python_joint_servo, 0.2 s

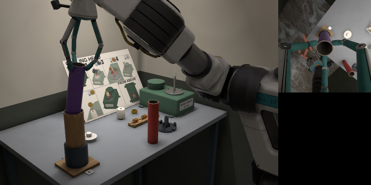R joints 129 -11 69 96 -117 -104 72, 354 -516 353, 11 -12 -99, -97 -23 -8, 43, tips 0 -28 198, 24 14 199, -24 14 199. Torso joints 225. Base. Camera 858 266 575, -66 -68 -32, -71 70 0
arm.servo_j([2.252, -0.199, 1.202, 1.684, -2.036, -1.816, 1.263])
arm.gripper.move(0.043)
arm.move_thumb(0.000, -0.028, 0.198)
arm.move_index(0.024, 0.014, 0.199)
arm.move_middle(-0.024, 0.014, 0.199)
torso.move(0.225)
base.move(0.000, 0.000, 0.000)

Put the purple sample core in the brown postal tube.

arm.servo_j([2.249, -0.203, 1.207, 1.697, -2.043, -1.814, 1.255])
arm.gripper.move(0.028)
arm.move_thumb(0.000, -0.016, 0.196)
arm.move_index(0.006, 0.006, 0.194)
arm.move_middle(-0.006, 0.005, 0.194)
